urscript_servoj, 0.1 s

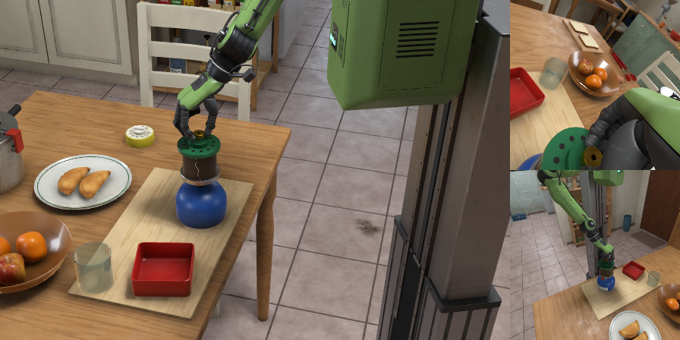R joints -56 83 105 -9 74, 311 -434 248, -3 -2 -100, 98 19 -3, 22, tips 17 27 124, 24 64 125, 6 64 124, -10 42 57. Torso joints 940. Base. Camera 411 947 1086, -14 -82 -56, -99 16 1
servoj([-0.9729, 1.4541, 1.8250, -0.1531, 1.2838])
rq_move(198)
set_thumb([0.017, 0.027, 0.124])
set_index([0.024, 0.064, 0.125])
set_middle([0.006, 0.064, 0.124])
set_ring([-0.010, 0.042, 0.057])
set_torso([0.940])
set_base([0.000, 0.000, 0.0000])

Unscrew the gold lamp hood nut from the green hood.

servoj([-0.9732, 1.4558, 1.8233, -0.1524, 1.2879])
rq_move(181)
set_thumb([0.016, 0.025, 0.124])
set_index([0.024, 0.068, 0.125])
set_middle([0.006, 0.067, 0.124])
